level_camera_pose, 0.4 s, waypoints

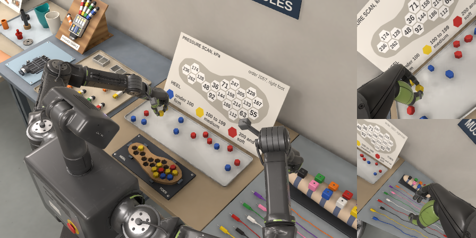R 229 1014 769, -15 98 -11, 70 18 69, 38, tips 15 21 124, 24 73 125, 6 73 125, -10 40 66, -21 39 59. L -127 1314 1338, 0 100 -1, -78 0 -63, 7, tips 15 -31 125, 15 -62 126, 7 -44 70, -10 -41 62, -21 -39 56. Base. Camera 1373, -3 71 70, 100 4 0
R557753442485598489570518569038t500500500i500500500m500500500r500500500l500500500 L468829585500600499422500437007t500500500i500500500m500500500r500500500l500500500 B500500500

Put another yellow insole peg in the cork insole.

Ri500501500 L466827564499600499425499434000t500495499i501506498m500500499l500499499
